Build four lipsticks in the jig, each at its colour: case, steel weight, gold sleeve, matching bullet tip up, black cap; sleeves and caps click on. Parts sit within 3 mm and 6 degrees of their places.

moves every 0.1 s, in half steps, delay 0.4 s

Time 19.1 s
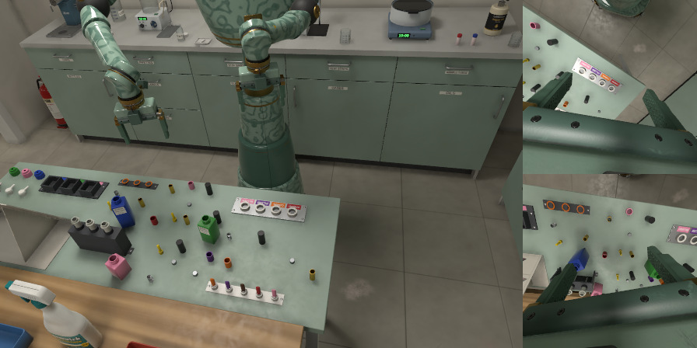C544 R396670474501600500599499511110e366588535 L485658487500600500599500511110e523613549

hold
R499490498 L508492501
R497478492 L522480503
R494460482501500502500 L540462507e519510508
R492444476 L558446511e523512510
R492438476 L564442512e516510511
R493444478 L556448508e520504503
R491452482 L546454505e577490469
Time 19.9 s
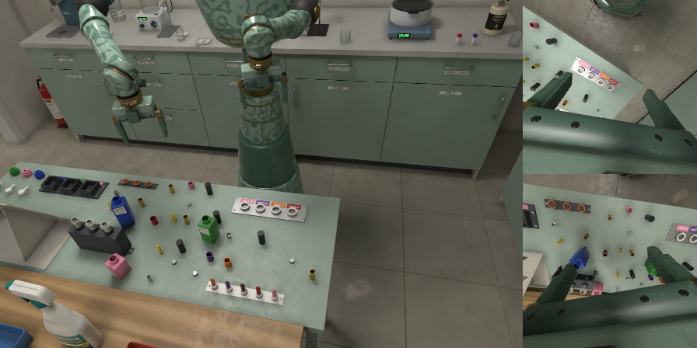C544 R395667473501600500599499511110e365587535 L488655488500600500599500511110e523614549

R490450477 L549452506e628472447
R491438472 L564444509e656446438
R490424467 L577432512e658422441
R489418468 L581426514e648406454
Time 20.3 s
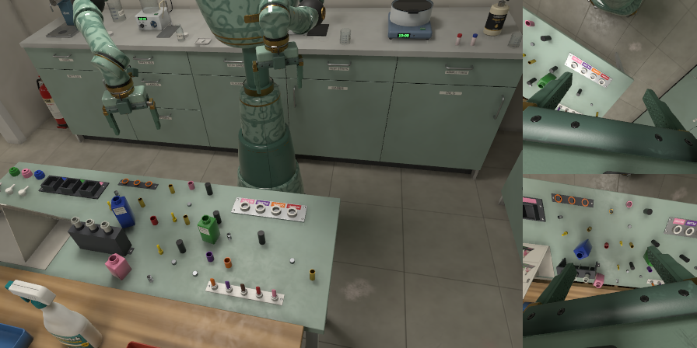C544 R394655468500600500599500511110e365583532 L499644490499600499599501511110e528616551

R489418468 L579426515e630400467
R486420468 L576426515e616398481
R486424468 L576426515e601400494
R487428470 L575428513e590404507
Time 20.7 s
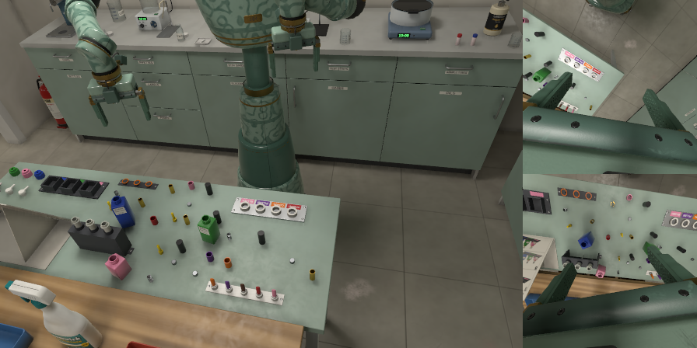C544 R391642462500600500599500511110e364578529 L512632492500600499599500510110e557606541

R491436474 L568436511e570420513
R493452480 L553452510
R495468486 L535466506
R496486495 L515484504
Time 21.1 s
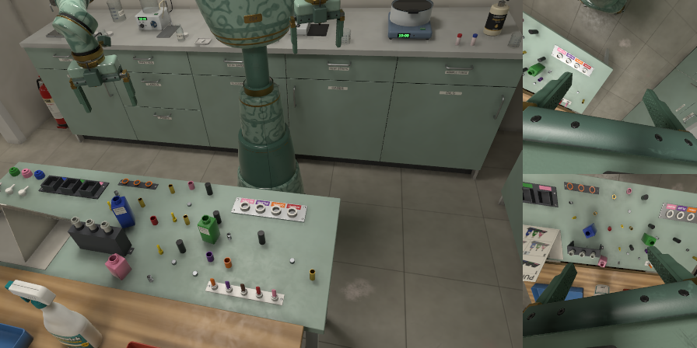C544 R389626455500600500599500511110e366571525 L528617495500600499599500510110e581587537

hold
hold
R500500500
hold
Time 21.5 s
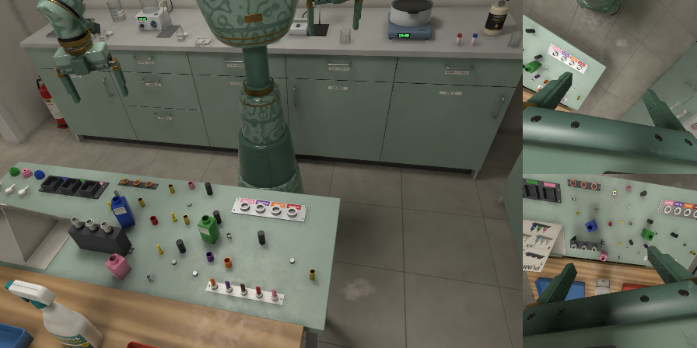C544 R388617451500600500599500511110e368567521 L538608497500600500599500511110e592575540

hold
hold
hold
B501501500
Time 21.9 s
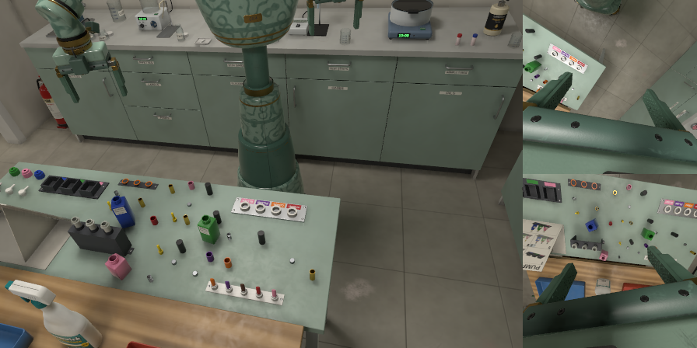C544 R387617451500600500599500511110e368566521 L538608496500600500599500511110e592574540

B503503500
B506506500
B509509500
B512512500
B514515500
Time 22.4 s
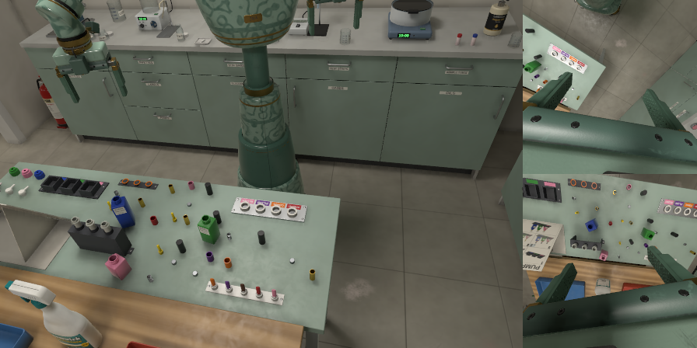C544 R387617451500600500599500511110e368566521 L538608496500600500599500511110e592574540

B516518501
B519520501
B521522500
B523524500
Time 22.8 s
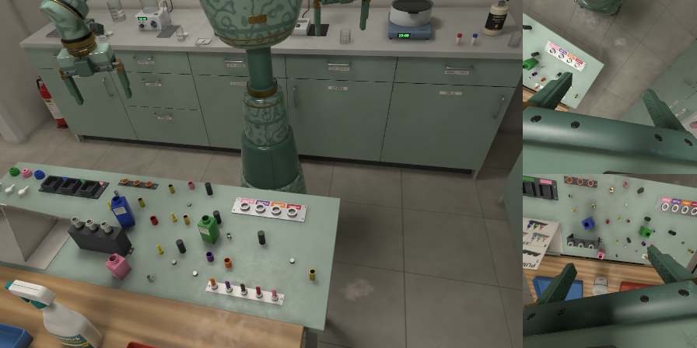C544 R392617447500600500599500511110e372566518 L542608493500600500599500511110e596574537

B525526501
B526527501
B527528500
B528529500
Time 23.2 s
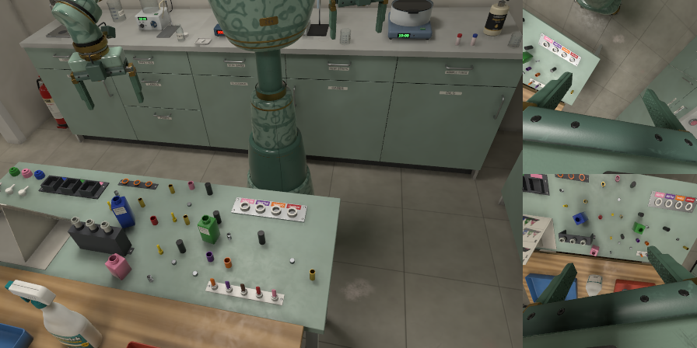C544 R402617440500600500599500511110e381566511 L552608486500600500599500511110e605574530

B529530501
B528530501
B528529501
B528529500
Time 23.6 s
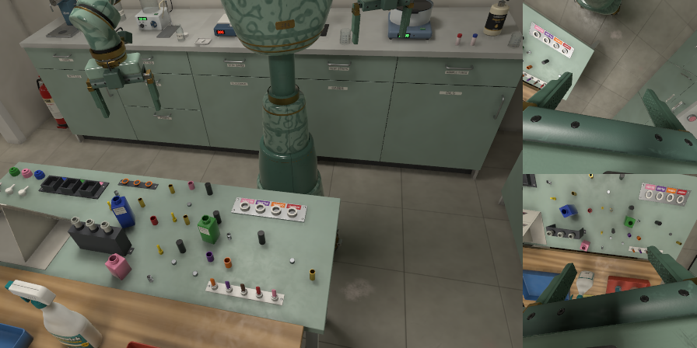C544 R414617430500600500599500511110e393566501 L565608476500600500599500511110e617574521

B528529500
B527528500
B525526501
B524525501
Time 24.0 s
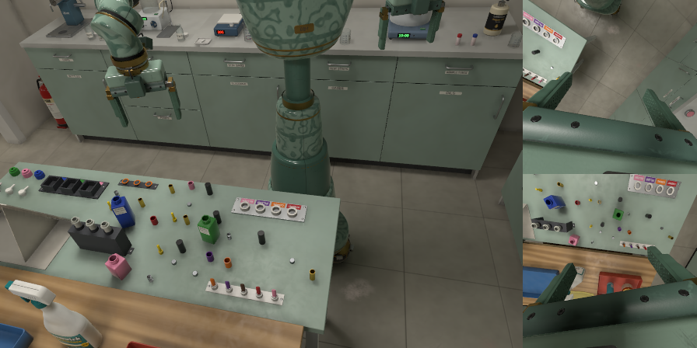C544 R429617420500600500599500512110e407566491 L579608466500600500599500511110e631574511

B522523501
B520521500
B518519500
B516516500
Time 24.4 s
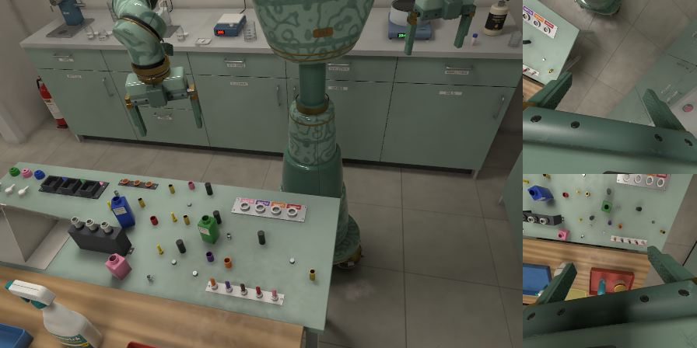C544 R441617410500600500599500512110e420566481 L592608456500600500599500511110e644574501

B513513501
B510511500
B507508500
B505505500
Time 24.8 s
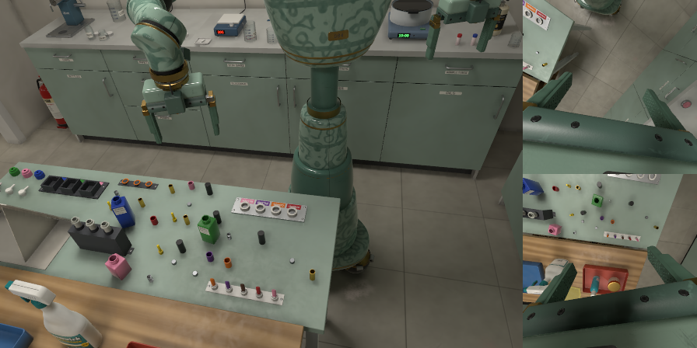C544 R451617403500600500599500512110e430566473 L601608449500600500599500511110e654574494

hold
hold
hold
hold
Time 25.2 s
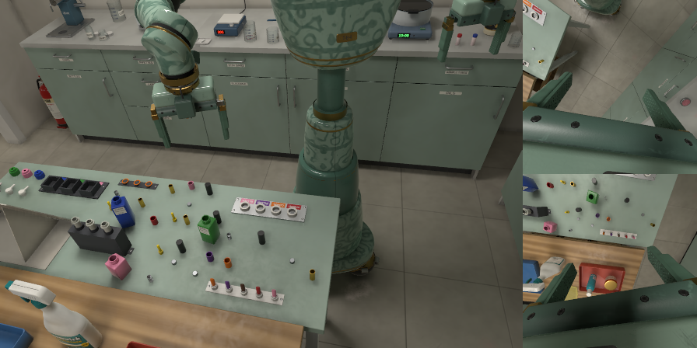C544 R456617399500600500599500512110e435566469 L606608446500600500599500511110e659574490

hold
hold
hold
R500504500 L500502500
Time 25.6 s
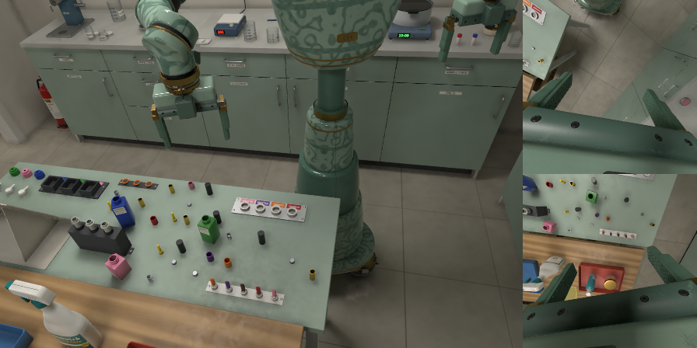C544 R455617399500600500599500512110e436566469 L606608446500600500599500511110e660574490

R498510501e500510500 L498510501e507492500
R500516503e500518500 L500518503e512488499
R501522502e498524501 L501522502e512496499
R500528500e500530500 L500528500e509506498
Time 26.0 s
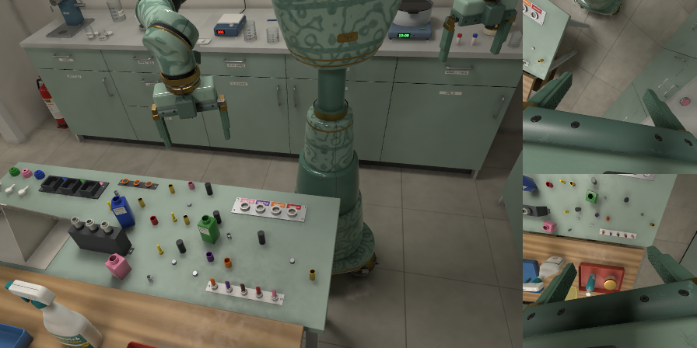C544 R456617399500600500599500512110e436566469 L606608446500600500599500511110e660574490

R500536500e500536500 L500536500e506516498
R500542500e500540500 L500540500e507522500
R500548500e500544500 L501546502e506528501
R501550502e500546500 L501550502e506530501
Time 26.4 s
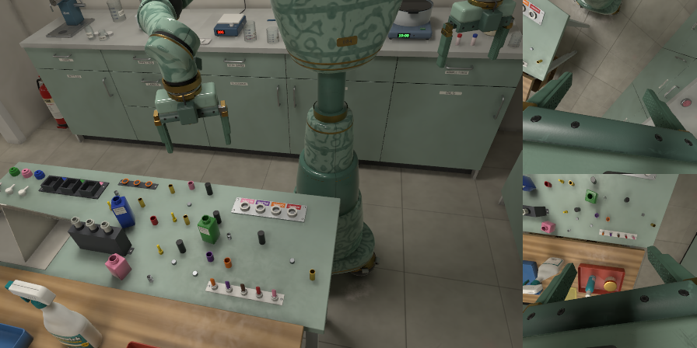C544 R456620399500600500599500512110e436570469 L606611446500600500599500511110e661573490

R501546502e500546500 L500548500e504532499
R500544503e498546501 L500544500e502534499
R498542501e500542500 L500542500e503532500
R500538500e500536500 L498538501e503528500
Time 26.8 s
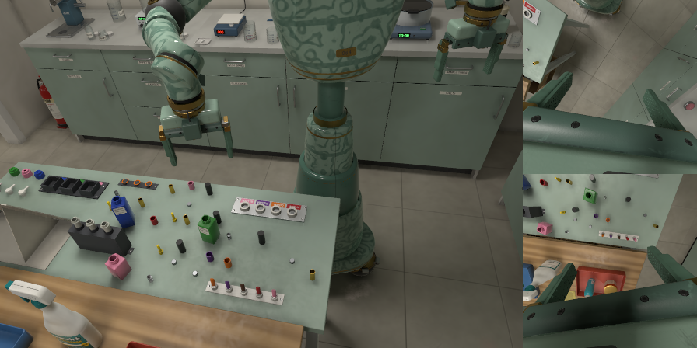C544 R456629399500600500599500512110e436578469 L606620446500600500599500511110e662577490

R500534500e499534498 L500536503e502528499
R501538502e497540500 L501538502e502532499
R501542502e497544500 L501542502e502536499
R500546500e499546498 L501544502e502538499
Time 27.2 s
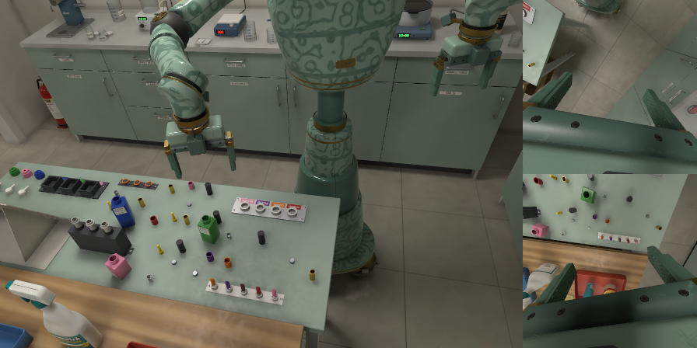C544 R456640399500600500599500512110e436587469 L606631446500600500599500512110e663584489

R498542501e499544498 L500542500e502536499
R498540501e499542498 L500540500e502534499
R498538501e497540500 L498538501e502532499
R501540502e499540498 L500540503e503534498
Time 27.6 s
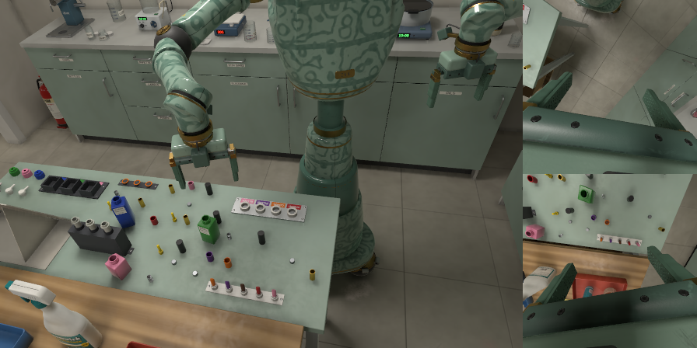C544 R456648399500600500599500512110e436596469 L606640446500600500599500511110e664591489

R501540502e499540498 L500540500e503536498
R500540500e499540498 L500540500e502536499
R500536500e499538498 L498538501e502532496
R500538500e497540500 L500538503e503532498
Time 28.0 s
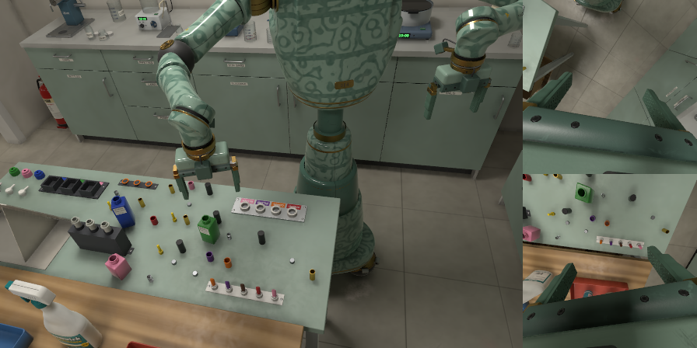C544 R456657399500600500599500512110e435604469 L606648446500600500599500512110e664598489

R500540503e497542500 L501540502e503536498
R500542503e497542500 L500540500e503536498
R500536500e498538497 L500536500e502534496
R500540500e498540497 L500540500e502536496
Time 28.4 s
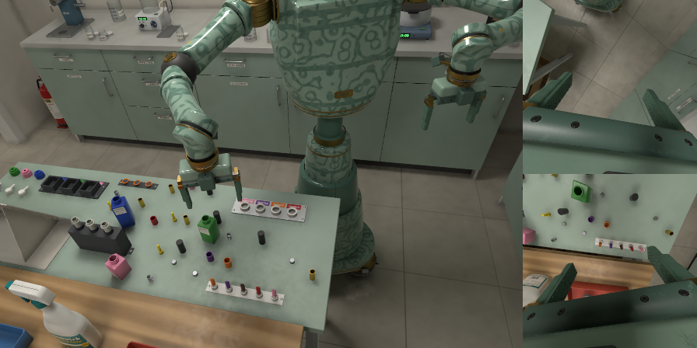C544 R456665399500600500599500512110e435613468 L606657446500600500599500511110e664605488

R500542500e498542497 L501542502e502538496
R501542502e496542498 L501542502e502538496
R501540502e496542498 L500540500e504536495
R498542501e496542498 L500542500e504538495
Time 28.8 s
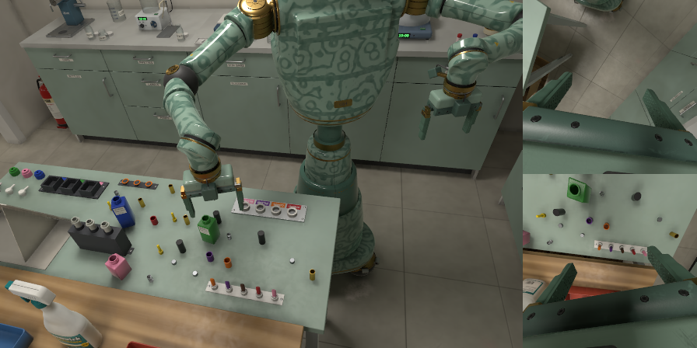C544 R456674399500600500599500512110e434621468 L606665446500600500599500511110e665612488

R498542501e496542498 L498542501e504538495
R500542500e496542498 L500542500e504538495
R501542502e498542497 L501542502e504538495
R501536502e498538497 L501538502e504534495
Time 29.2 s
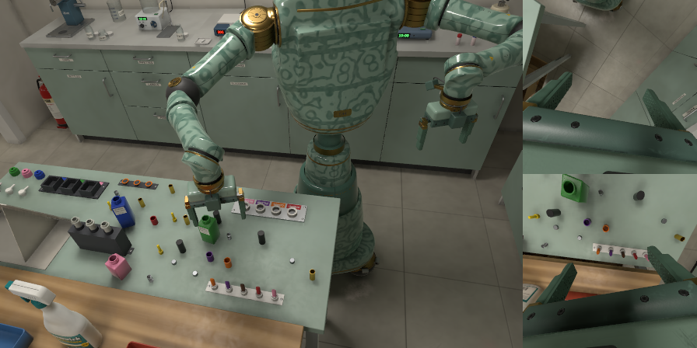C544 R456683399500600500599500512110e433630468 L606674446500600500599500511110e665620487

R500532500e496536498 L498534501e504530495
R500536500e495536496 L498536501e502532493
R498542501e495540496 L500540500e504538495
R500540500e495540496 L500540500e504538495
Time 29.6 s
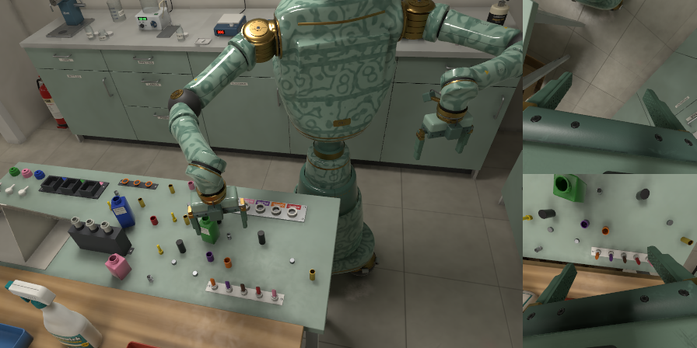C544 R456691399500600500599500512110e433639468 L606682446500600500599500512110e666628486

R501540502e495540496 L501540502e504536495
R501538502e495540496 L501538502e505534494
R500540503e495540496 L501538502e504534492
R500538500e495538496 L500538500e504534492
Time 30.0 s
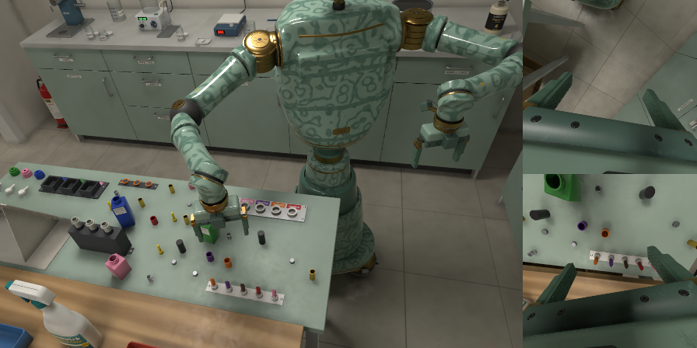C544 R455698399500600500599500512110e431646467 L606690446500600500599500511110e667635485

R500538500e495538496 L498540501e504534492
R501536502e493538498 L498536501e504532492
R500530503e492536496 L501530502e504530492
R498524501e492532496 L501524502e505526494
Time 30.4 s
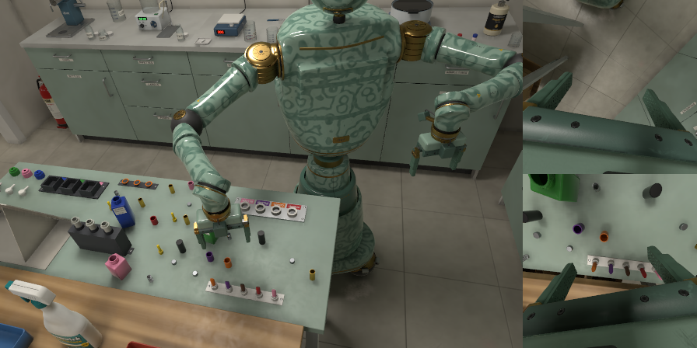C544 R456708399500600500599500512110e430655467 L606699446500600500599500512110e668643484

R500516500e495522496 L501518502e504516495
R501510502e499512498 L498510501e502506496
Le498498497
hold
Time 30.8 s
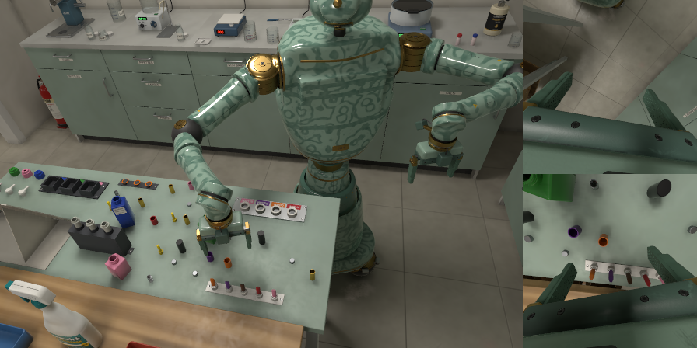C544 R456715399500600500599500512110e429663466 L606706446500600500599500512110e669649482

hold
hold
R489510506500512500460
R481522512500524500460
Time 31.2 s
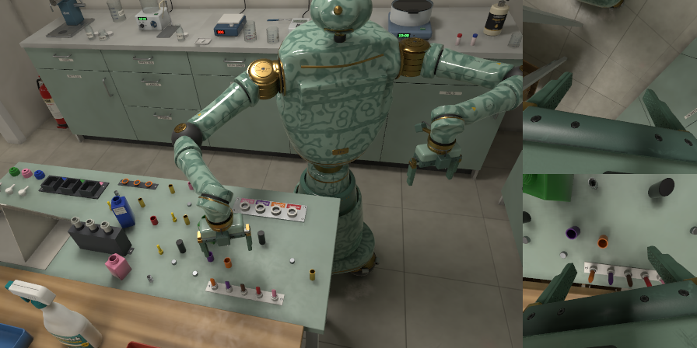C544 R456716399500600500599500512110e428666466 L606708446500600500599500511110e669651481

R481540512500534500460
R489552508500538500500
R495548504498536501500
R498534501498530501500
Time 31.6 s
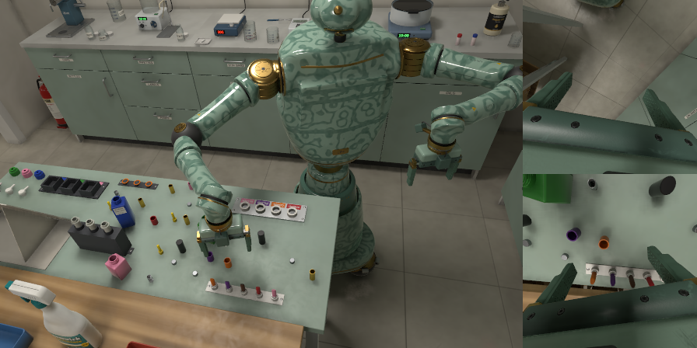C544 R454718400500600500600500506110e428666467 L606708446500600500599500511110e669651481

R501518502500518500460 L501500502
R501506502500506500461
hold
hold
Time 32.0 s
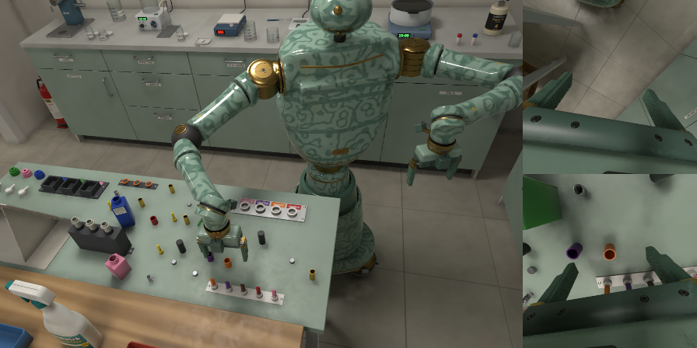C544 R452727401500600500598500481090e427668469 L606708446500600500599500511110e669651481

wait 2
R498516501
R498530501
R498528501
R500514500500500500480
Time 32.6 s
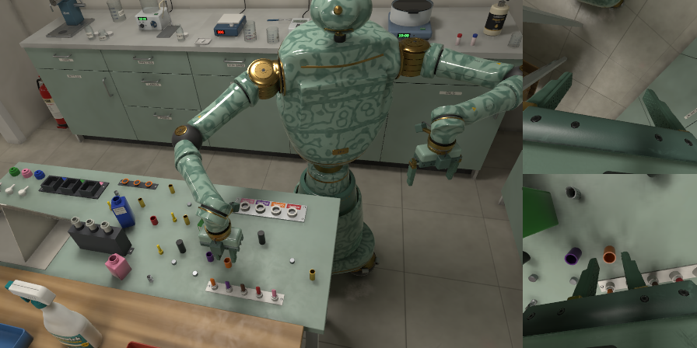C544 R452729401500600500597500476035e427669469 L606708446500600500599500511110e669651481

hold
R500502503
R498502501
hold
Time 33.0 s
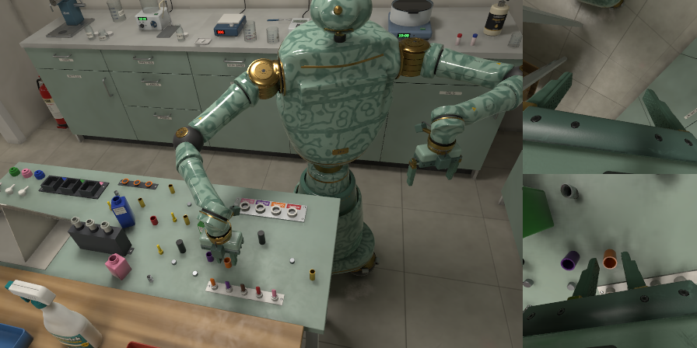C544 R452733401500600500597500476035e427671469 L606708446500600500599500512110e669651481

hold
hold
hold
R501484502
R505464506
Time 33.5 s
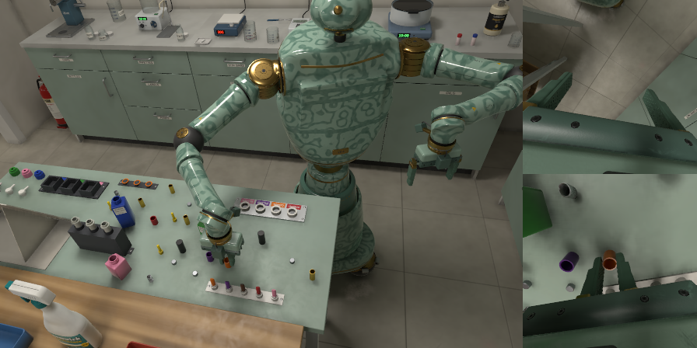C544 R452734401500600500597500476020e428671469 L606708446500600500599500512110e669651481

R518444524
R535436544
R550446563
R561464574
R567482582
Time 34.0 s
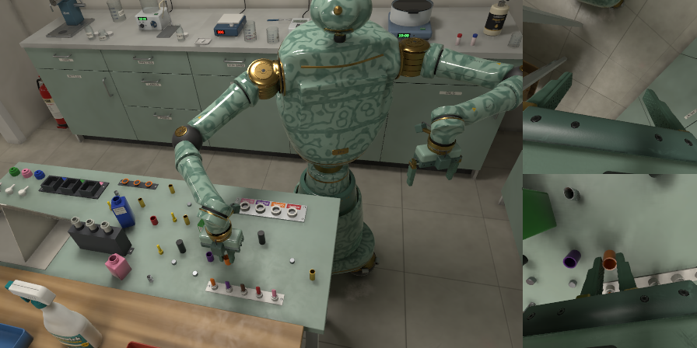C544 R453729402500600500597500476020e427670469 L606708446500600500599500511110e669651481

R568492584
R569498585500500497500
R568504587
R568508587
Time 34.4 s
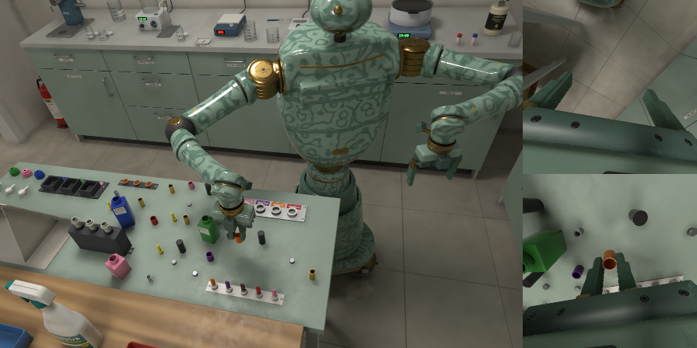C544 R463720415499600500597501476020e422665474 L606708446500600500599500512110e669651481

R567512582
R561518574
R551522562
R535526544
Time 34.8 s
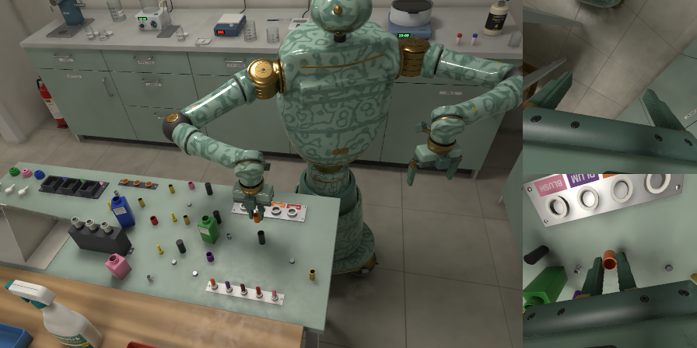C544 R477720433500600499597500476020e420663478 L606708446500600500599500512110e669651481

R519524526
R508514511
R502504503
R500500500
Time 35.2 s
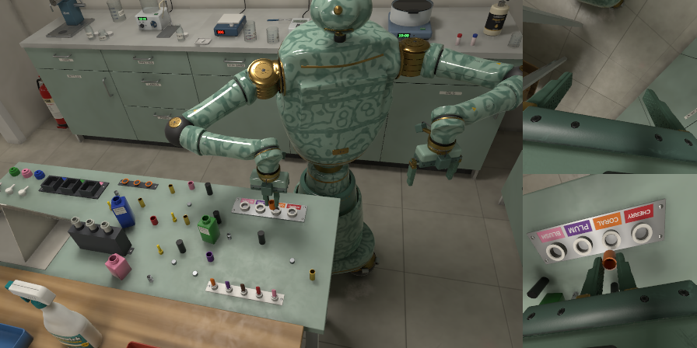C544 R488723447500600500597500476020e421666476 L606708446500600500599500511110e669651481

hold
R500500500
R498508501
R498516501
R498518501
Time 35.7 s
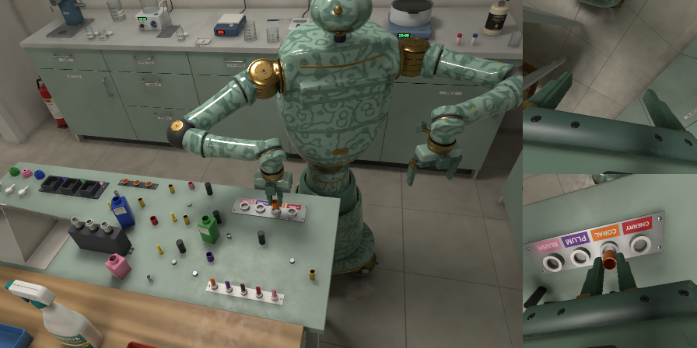C544 R490726449500600500597500476020e422668475 L606708446500600500599500511110e669651481

R500516500
R501518502
R500520500500500500510
hold
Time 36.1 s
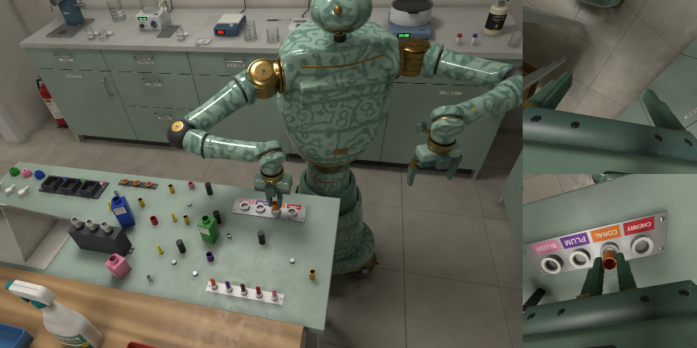C544 R489728449500600500597500476020e422669476 L606708446500600500599500511110e669651481

R498504501
hold
hold
hold
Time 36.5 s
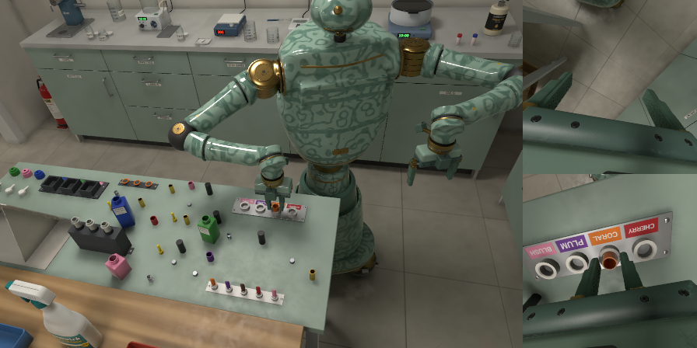C544 R489732449500600500597500476030e422671476 L606708446500600500599500512110e669651481

R500482500
R494464495500500500505
R468454474
R441458454
R424464442
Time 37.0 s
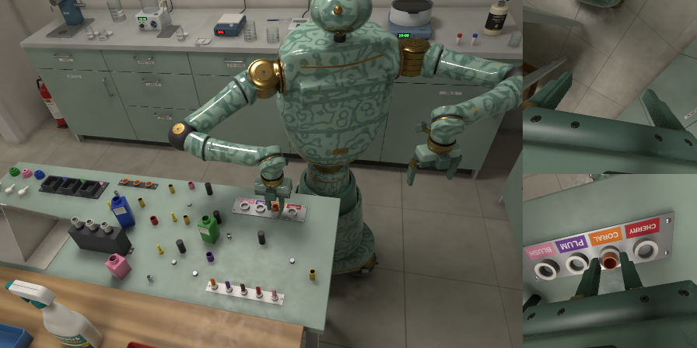C544 R489732449500600500597500476030e422671476 L606708446500600500599500512110e669651481

R419468439
R419470436
R419472436
R417472437
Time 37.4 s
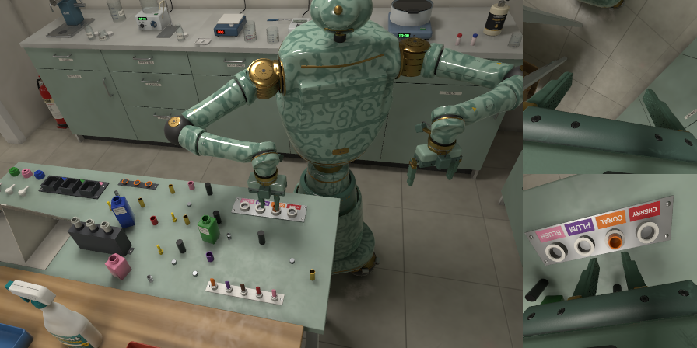C544 R483724444500600500597500476035e419665479 L606708446500600500599500511110e669651481

R417472437
R416474435
R416482435
R422504439
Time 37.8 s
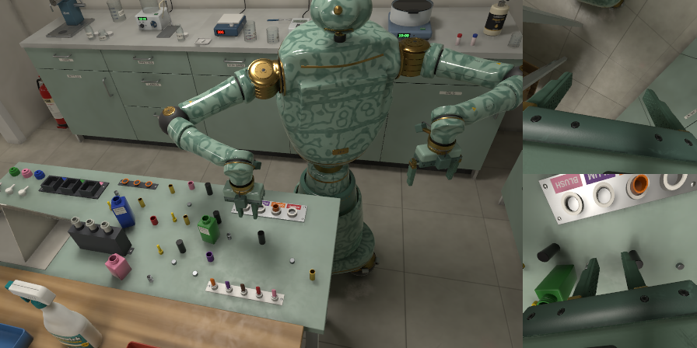C544 R467718430501600500597499476035e416660483 L606708446500600500599500512110e669651481

R431532445
R450558460
R470568477
R488560491
